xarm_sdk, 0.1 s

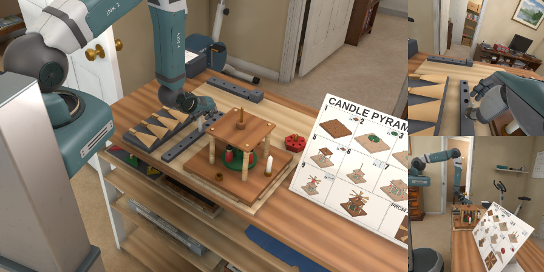R 537 -132 84, 33 25 -91, 69 -72 4, 25, tips 15 27 124, 24 66 125, 7 67 125. Base. Camera -418 -545 843, 72 30 -63, 38 -92 -1
arm.set_servo_cartesian([536.7, -132.0, 84.0, 177.2, -24.2, 44.6])
arm.set_gripper_position(221)
arm.move_thumb(15.0, 26.9, 123.9)
arm.move_index(23.9, 66.4, 125.0)
arm.move_middle(6.5, 67.3, 124.9)
base.move(0.0, 0.0, 0.0)

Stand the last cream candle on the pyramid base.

arm.set_servo_cartesian([536.4, -132.9, 70.9, 177.1, -24.1, 44.7])
arm.set_gripper_position(220)
arm.move_thumb(15.1, 26.1, 123.9)
arm.move_index(24.0, 66.3, 125.0)
arm.move_middle(6.5, 67.9, 124.9)
